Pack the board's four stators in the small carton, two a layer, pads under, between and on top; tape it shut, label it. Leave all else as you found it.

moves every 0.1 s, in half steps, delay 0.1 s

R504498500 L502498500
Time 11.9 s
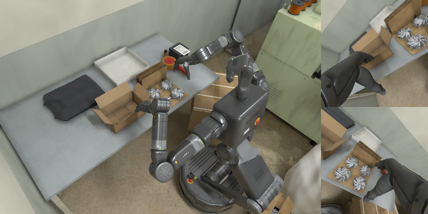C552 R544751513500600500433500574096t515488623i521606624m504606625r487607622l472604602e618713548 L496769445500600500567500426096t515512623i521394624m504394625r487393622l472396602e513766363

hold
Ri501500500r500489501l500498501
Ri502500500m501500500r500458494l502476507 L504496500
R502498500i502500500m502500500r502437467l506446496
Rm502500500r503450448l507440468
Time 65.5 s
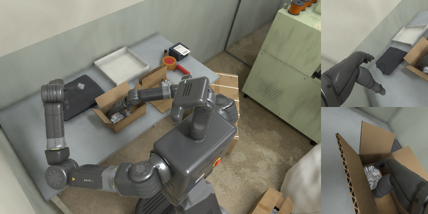C552 R449805463500600500401500511083t515499624i524598625m506598625r490543556l478542551e550743466 L399714428494598519537520409096t515512623i521394624m504394625r487393622l472396602e418723339

R502502500t499500500i501500500m500501500
Rt500499500i500501500
Rt500499500i500502500m500502500
Rt500499500i500502500m500503500
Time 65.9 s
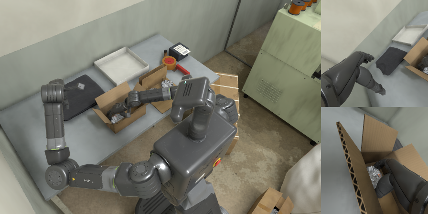C552 R449806463500600500401500511088t515497624i524600625m506600625r490543556l478542551e550743466 L399714428494598519537520409096t515512623i521394624m504394625r487393622l472396602e418723339

Rt500494500i500505500m500506500r500499501l500499501
Rt500490499i500505499m500506500r500497503l500499504
Rt501493499i499504499r500498506l500499503
Rr500499504l501499505
Rm501500500r500500503l501499504
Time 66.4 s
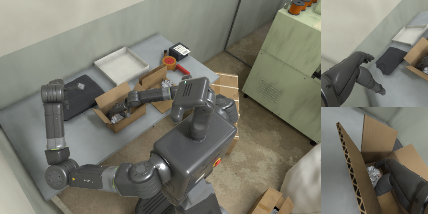C552 R449806463500600500401500511096t515488623i524606624m506606625r490540560l478540554e550743466 L399714428494598519537520409096t515512623i521394624m504394625r487393622l472396602e418723339

Rr500500502l501499504
Rr500500502
Rr500500502
Rr500500502l500500501
Rr500500502
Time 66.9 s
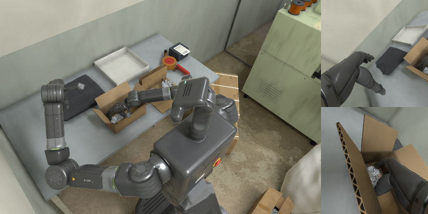C552 R449806463500600500401500511096t515488623i524606624m507606625r490540565l479539559e550743466 L399714428494598519537520409096t515512623i521394624m504394625r487393622l472396602e418723339

R502480500
R502450500
R502416500
R504394500
R504384500
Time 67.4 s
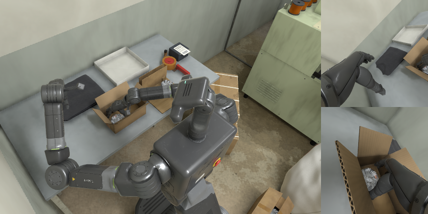C552 R449795463500600500401500511096t515488623i524606624m507606625r490540566l478539560e551738470 L399714428494598519537520409096t515512623i521394624m504394625r487393622l472396602e418723339

R506378502e500442526
R524388514
R552410530
R580442545
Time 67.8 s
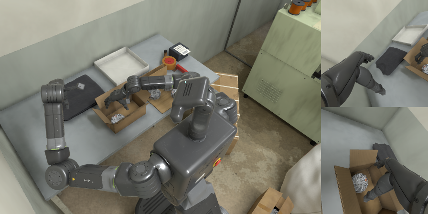C552 R451773465500600500401500511096t515488623i524606624m507606625r490540566l478539560e555728475 L399714428495598520537520409096t515512623i521394624m504394625r487393622l472396602e418723339

R596470557
R604490561
R604500561
R602498559e598482507
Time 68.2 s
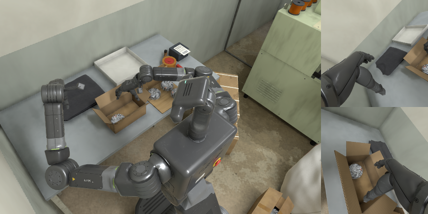C552 R470767476500600500401500511096t515488623i524606624m507606625r490540566l478539560e575725479 L400714428494598519537520409096t515512623i521394624m504394625r487393622l472396602e418723339

R602498559
R604498561
R604498561
R602498561
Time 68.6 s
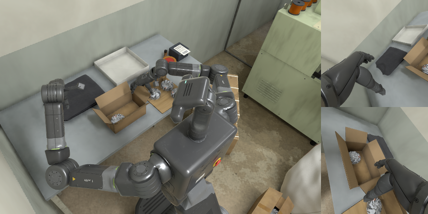C552 R490767489500600500401500511096t515488623i524606624m507606625r490540566l478539560e594722479 L400714428494598519537520409096t515512623i521394624m504394625r487393622l472396602e418723339

R604498561
R604498561
R604498559
R602498559
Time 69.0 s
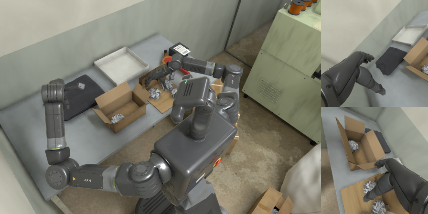C552 R511767501500600500401500511096t515488623i524606624m507606625r490540566l478539560e610718475 L400714428494598519537520409096t515512623i521394624m504394625r487393622l472396602e418723339

R602498559
R602502559
R600508559e538478482
R590530551
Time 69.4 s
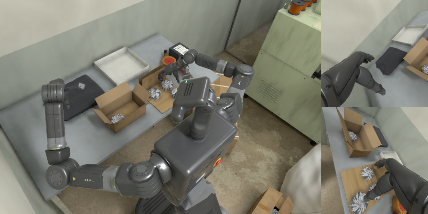C552 R531768514500600500401500511096t515488623i524606624m507606625r490540566l478539560e620714470 L400714428494598519537520409096t515512623i521394624m504394625r487393622l472396602e418723339

R572558541
R548590526
R524606514
R508604502
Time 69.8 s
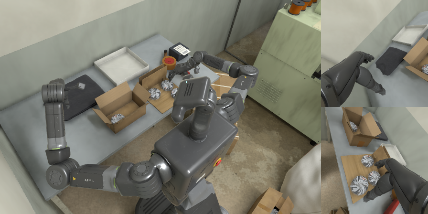C552 R544781522500600499401500511096t515488623i524606624m507606625r490540566l478539560e621717469 L400714428494598519537520409096t515512623i521394624m504394625r487393622l472396602e418723339

R502584496
R500554496
R500522496
hold
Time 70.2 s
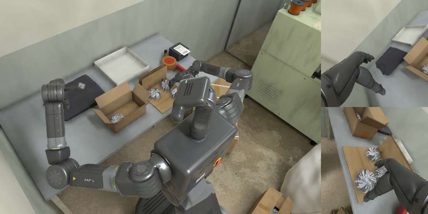C552 R544797522500600500401500510096t515488623i524606624m507606625r490540566l478539560e618722470 L400714428494598519537520409096t515512623i521394624m504394625r487393622l472396602e418723339

hold
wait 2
R498496498
R496496496
hold
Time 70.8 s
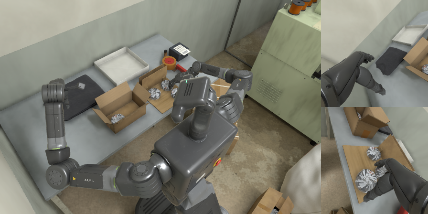C552 R544797522500600500401500511096t515488623i524606624m507606625r490540566l478539560e618722470 L400714428494598519537520409096t515512623i521394624m504394625r487393622l472396602e418723339

hold
hold
R500510498
R500524500
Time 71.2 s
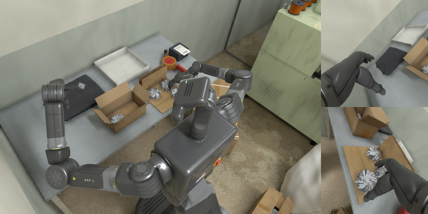C552 R544797522500600500401500511096t515488623i524606624m507606625r490540566l478539560e618722470 L400714428494598519537520409096t515512623i521394624m504394625r487393622l472396602e418723339

R498534498
R498532500
R500530498
R500526498
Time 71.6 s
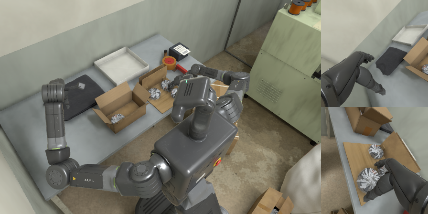C552 R544804522500600500401500511096t515488623i524606624m507606625r490540566l478539560e616726470 L400714428494598519537520409096t515512623i521394624m504394625r487393622l472396602e418723339

R498516498
R500504498
hold
Rt500503501i500493501m500497500
Rt500505501i500491501m500495500
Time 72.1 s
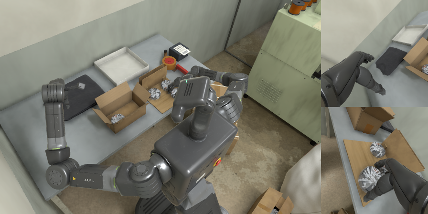C552 R544807522500600500401500511096t515488623i524606624m507606625r490540566l478539560e615727470 L400714428494598519537520409096t515512623i521394624m504394625r487393622l472396602e418723339

Ri500492501m500495500
Rt500505500i500494500m500495500
Rt500506500i500499500m500495500
Rt500501500m500495500
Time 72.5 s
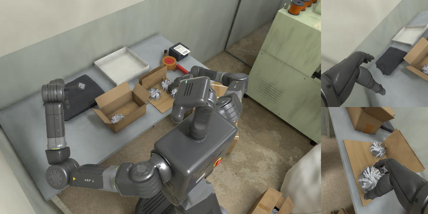C552 R544807522500600500401500511089t515494624i524597625m507600625r490540566l478539560e615727470 L400714428494598519537520409096t515512623i521394624m504394625r487393622l472396602e418723339

Rm500495500
Rt500506501i500496501m500498500
Rt500516502i500492501m500495500r500500498l501500498
Rt500524501i499489501m500492500r500500497
Rt500525501i499488501m500490500r500500497l501500497
Ri499487501m500489500r500500497
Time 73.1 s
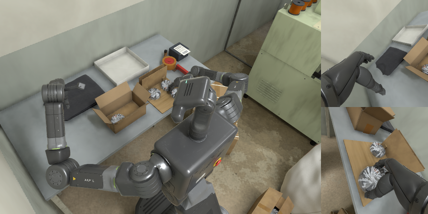C552 R544807522500600500401500511084t515497624i524597625m506597625r490540563l479539557e615727470 L400714428494598519537520409096t515512623i521394624m504394625r487393622l472396602e418723339

Rr500500497l501500497
Rr500500497
Rt501522501r500500497l500500498
Rr500501497l500500498
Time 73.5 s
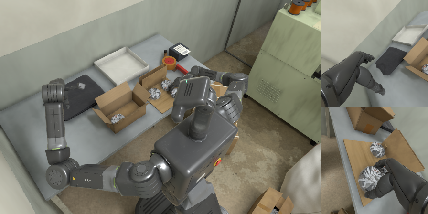C552 R544807522500600500401500511084t515497624i524596625m506597625r490540560l479539554e615727470 L400714428494598519537520409096t515512623i521394624m504394625r487393622l472396602e418723339

R500480498e502482506
R500450498l500501498e512470504
R500414500
R498390498r500501499
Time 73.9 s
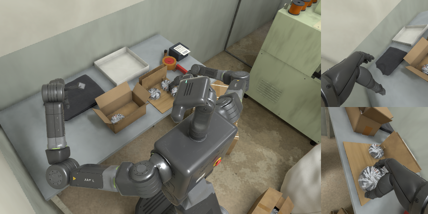C552 R544799522500600500401500510084t515497624i524596625m506597625r490541557l479540552e617723470 L400714428494598519537520409096t515512623i521394624m504394625r487393622l472396602e418723339

R494378494
R484376490r499501499l500501499
R466388480
R442406468
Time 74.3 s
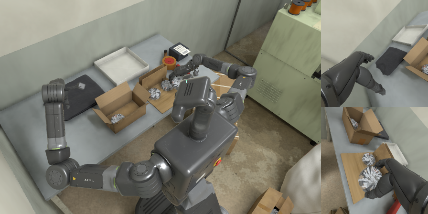C552 R541776521500600500401500511084t515497624i524596625m506597625r490542556l478541551e621715470 L400714428494598519537520409096t515512623i521394624m504394625r487393622l472396602e418723339

R422428457t502522501r500502499l500501500
R406454447
R398476441e454508524
R396490439
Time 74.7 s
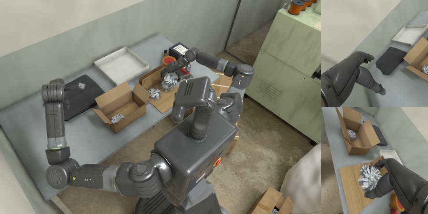C552 R523766511500600500401500511084t516497624i524596625m506597625r490543556l478542551e615715473 L400714428494598519537520409096t515512623i521394624m504394625r487393622l472396602e418723339

R396494441
R396496441
R396496441
R398496443
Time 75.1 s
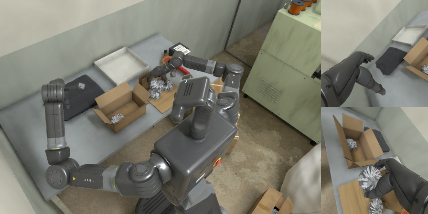C552 R503766500500600500401500511084t516497624i524596625m506597625r490543556l478542551e601719478 L400714428494598519537520409096t515512623i521394624m504394625r487393622l472396602e418723339

R396494441t500523501i498487501e412512519
R396496441
R398496443
R398498443
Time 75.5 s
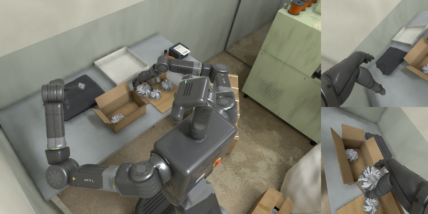C552 R482767488500600500401501511084t516497624i524596625m506597625r490543556l478542551e584722480 L400714428494598519537520409096t515512623i521394624m504394625r487393622l472396602e418723339

R414508451
R446528466
R478534484
R496518494t499522501i499487501
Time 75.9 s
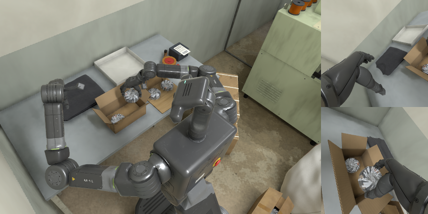C552 R469771481501600500401501511084t516497624i523596625m506597625r490543556l478542551e572726479 L399714428494598519537520409096t515512623i521394624m504394625r487393622l472396602e418723339

hold
hold
R502496500
R502502500
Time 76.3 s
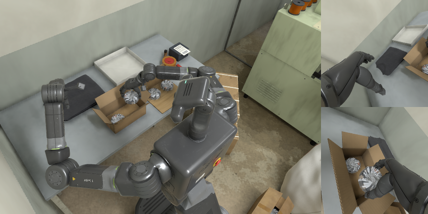C552 R469772481500600500401500511084t515497624i524596625m506597625r490543556l478542551e571726479 L400714428494598519537520409096t515512623i521394624m504394625r487393622l472396602e418723339

R502524500
R502552498
R502576498
R502584498e494532488
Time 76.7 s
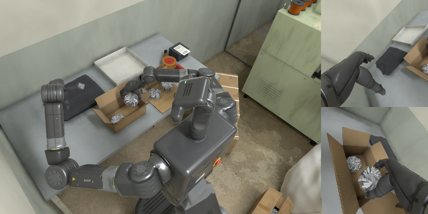C552 R469781481500600500401500511084t515497624i524596625m506597625r490543556l478542551e571730478 L399714428494598519537520409096t515512623i521394624m504394625r487393622l472396602e418723339

R502588498e492532486
R502584498e490530486
R502574498e490532484
R502560500e492528486
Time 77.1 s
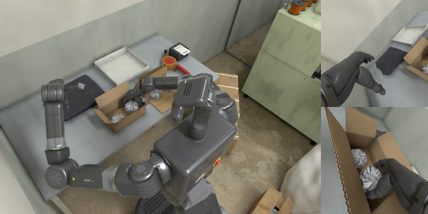C552 R469799481500600500401500511084t515497624i524596625m506597625r490543556l478542551e570737475 L399714428494598519537520409096t515512623i521394624m504394625r487393622l472396602e418723339

R502542498e492520490
R502528500t500517501i499490501m500492500
R502512500t500506501i500497501m500497500
Rt500499500i500501500m500501500
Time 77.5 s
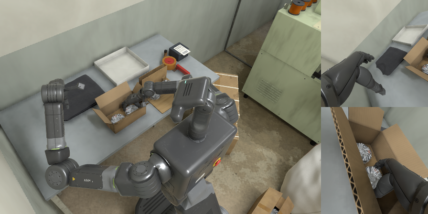C552 R469806481500600500401500511085t515497624i524597625m506597625r490543556l478542551e569740473 L399714428494598519537520409096t515512623i521394624m504394625r487393622l472396602e418723339

Rt500499500i500501500m500501500
Rt500499500i500502500m500502500
R502498498t500498500i500502500m500502500
Rt500495500i500506500m500505500r500499501l500499501
Rt501493499m500507500r500499502l500500503
Rt501495499i500504499r500498506l500499504
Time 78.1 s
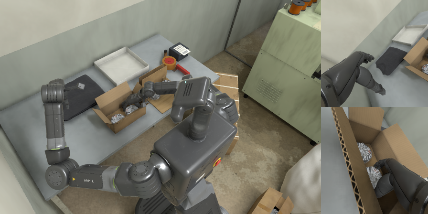C552 R469806481500600500401500511096t515491624i524604625m506602625r490543556l478541552e569740473 L399714428494598519537520409096t515512623i521394624m504394625r487393622l472396602e418723339

Rr500499504l501498506
Rr500499506
Rr500499505l501500502
Rr500499503l500500502
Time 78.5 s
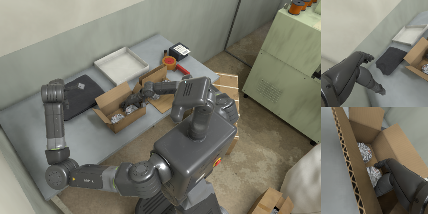C552 R469806481500600500401500511096t515488623i524603625m506606625r490541563l478539558e569740473 L399714428494598519537520409096t515512623i521394624m504394625r487393622l472396602e418723339

Rr500500502
Rr500500501
Rl501499501
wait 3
R504498500
hold
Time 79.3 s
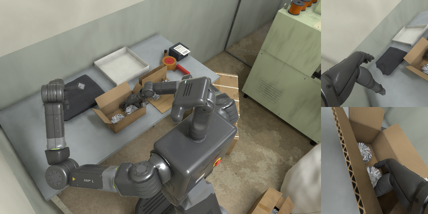C552 R469806481500600500401500510096t515488623i524603625m506606625r490540566l479539560e569740473 L399714428494598519537520409096t515512623i521394624m504394625r487393622l472396602e418723339

hold
hold
R502470498
R502438498t500502501i500499500m500497500
R500406500t500507501i500493500m500491500
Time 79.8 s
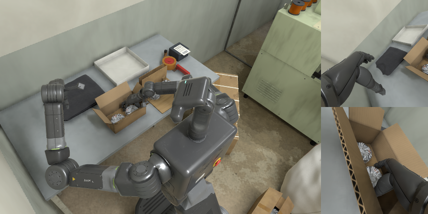C552 R469803481500600500401500510096t515488623i524603625m506606625r490540566l479539560e570738474 L399714428494598519537520409096t515512623i521394624m504394625r487393622l472396602e418723339

R502396500t500511501i500491500m500488500
R502388500500502500500t500513500i500493499m500488500
R504388506t500512500i500491499m500488500
R512396526500508500500t500512500i500490500m500488500e508450518
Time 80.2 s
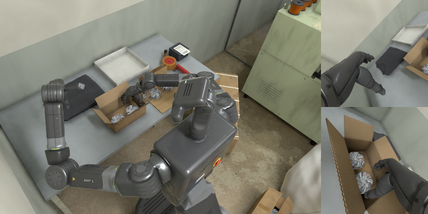C552 R469782481500600500401500511075t515502624i524592626m506592625r490540566l479539560e572730478 L400714428494598519537520409096t515512623i521394624m504394625r487393622l472396602e418723339

R524412550500516500500t500514500i500489500m500488500
R537444574500524500500t500512500i500488500m500488500
R543472590498528500500t500510500i500488500m500488500
R547490602500530498500t500509500i500488500m500488500
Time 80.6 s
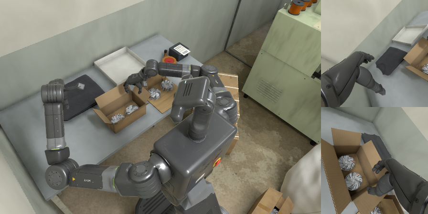C552 R474768492500600500403500523045t515517624i524577626m506577625r490540566l479539560e577723480 L399714428494598519537520409096t515512623i521394624m504394625r487393622l472396602e418723339

R547496604500532500500t500509500i500489500m500489500
R547496602500532500500t500509500i500494500m500495500
R549498602500532500500t500503500i500496500m500497500e514488502
R547496600502532500500t500504500e504486504
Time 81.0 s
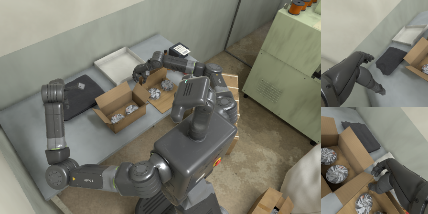C552 R483767513500600499410500543023t515527624i524565626m506565625r490540566l479539560e580721481 L400714428494598519537520409096t515512623i521394624m504394625r487393622l472396602e418723339

R547496602502532500500t500502499i500497499m500497499l500500499
R547496600502532500500t500502500i500499500m500499500
R547498600500532500500
R545506596502530500500i500501500
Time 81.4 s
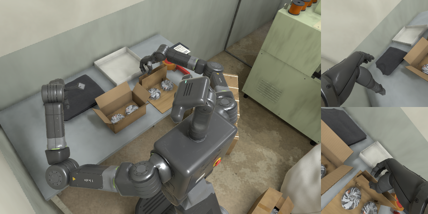C552 R492767534500600499422500562019t515529624i524563625m506563625r490540566l479539559e579720481 L400714428494598519537520409096t515512623i521394624m504394625r487393622l472396602e418723339

R539518586502526500500l500500501
R526532558502518500500
R514540526502510500500
R504530506
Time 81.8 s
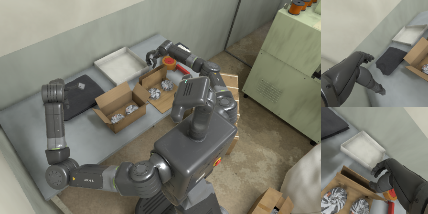C552 R498772549500600499432500574019t515530624i524564625m506564625r490540566l478539560e575721481 L400714428494598519537520409096t515512623i521394624m504394625r487393622l472396602e418723339

hold
R500498496500500500500
hold
hold
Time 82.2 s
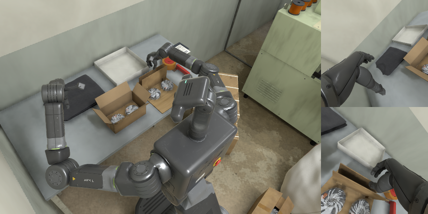C552 R499775549500600500433500574019t515530624i524564625m506564625r490540566l478539560e574722480 L400714428494598519537520409096t515512623i521394624m504394625r487393622l472396602e418723339

R500514498
R500530498
R500540498
R500534498
